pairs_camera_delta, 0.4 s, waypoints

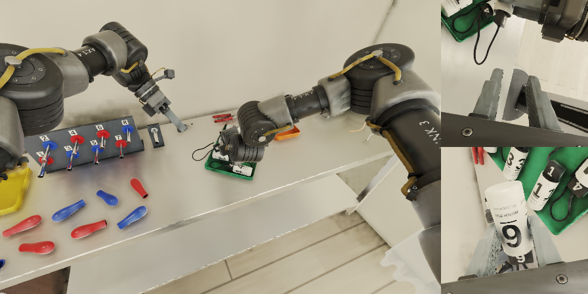R 19 -8 702, -22 -5 97, 34 93 13, 34. L -122 -63 606, 61 70 38, 34 21 -92, 28. Camera 624, 0 -73 -69

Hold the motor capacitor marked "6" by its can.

R: position x=-21 y=+11 z=-21 rotation rx=+10.9 ry=-6.0 rz=-7.0 grip=-34 | L: position x=+41 y=+27 z=+38 rotation rx=-4.9 ry=-1.6 rz=+7.1
